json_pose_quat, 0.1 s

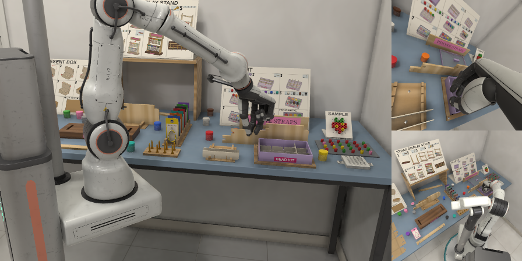R 605 -40 112, 5 -2 -100, 98 20 4, 9, tips 21 51 176, 34 82 178, 9 81 178, -14 57 94, -30 55 85. Base. Camera -269 -929 543, 54 77 -34, 82 -57 1
{"arm": {"position": [0.605, -0.040, 0.112], "rotation": [0.025, 0.633, 0.773, 0.007], "gripper": 0.009, "thumb": [0.021, 0.051, 0.176], "index": [0.034, 0.082, 0.178], "middle": [0.009, 0.081, 0.178], "ring": [-0.014, 0.057, 0.094], "little": [-0.030, 0.055, 0.085]}, "base": [0.000, 0.000, 0.000]}

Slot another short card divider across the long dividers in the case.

{"arm": {"position": [0.577, -0.020, 0.109], "rotation": [0.014, 0.564, 0.826, 0.007], "thumb": [0.021, 0.052, 0.176], "middle": [0.009, 0.081, 0.177], "little": [-0.030, 0.055, 0.084]}}
